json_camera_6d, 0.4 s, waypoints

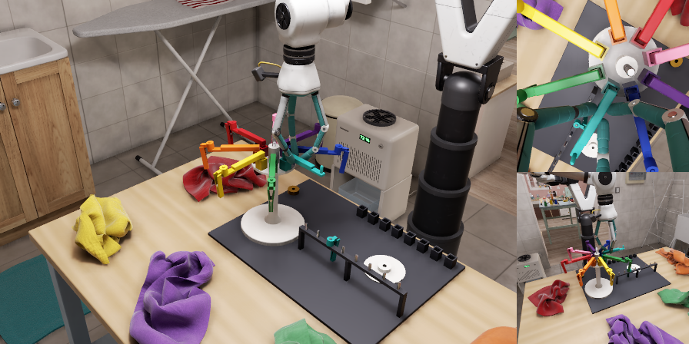R 80 -33 1127, 2 88 48, 76 -33 57, 13, tips 0 -15 199, 10 6 198, -10 6 199. Base. Camera 803, 0 -84 -54
{"arm": {"position": [0.080, -0.033, 1.127], "rotation": [-0.652, -0.355, 0.670, 0.758, -0.326, 0.565], "gripper": 0.013, "thumb": [0.000, -0.015, 0.199], "index": [0.010, 0.006, 0.198], "middle": [-0.010, 0.006, 0.199]}, "base": [0.000, 0.000, 0.000]}

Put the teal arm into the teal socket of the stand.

{"arm": {"position": [0.082, -0.037, 1.121], "rotation": [-0.652, -0.355, 0.670, 0.758, -0.326, 0.565], "gripper": 0.014, "thumb": [0.000, -0.016, 0.199], "index": [0.012, 0.006, 0.198], "middle": [-0.011, 0.007, 0.199]}, "base": [0.000, 0.000, 0.000]}
